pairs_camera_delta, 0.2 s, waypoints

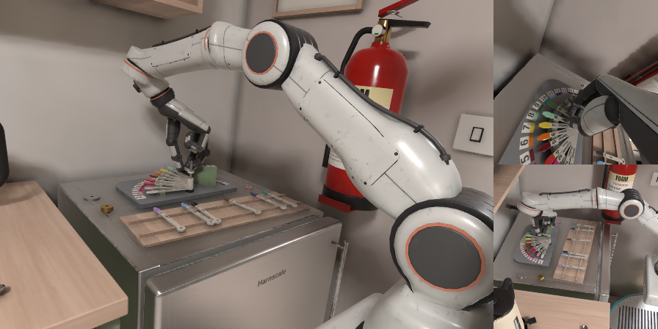R -179 0 937, -11 97 23, 86 -3 52, 5, tips 21 54 176, 33 79 178, 9 80 177, -14 61 80, -31 59 72. Base. Camera 321, 11 -97 -24

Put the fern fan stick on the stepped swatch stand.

position x=-1 y=+6 z=+1 rotation rx=+0.1 ry=-0.5 rz=+0.0 grip=-5 thumb thumb_x=+2 thumb_y=+14 thumb_z=-5 index index_x=-1 index_y=-7 index_z=-3 middle middle_x=-1 middle_y=-6 middle_z=-2 ring ring_x=+0 ring_y=+0 ring_z=+0 little little_x=+1 little_y=-1 little_z=+1 | base forward=+0 left=+0 turn_left=-0.1
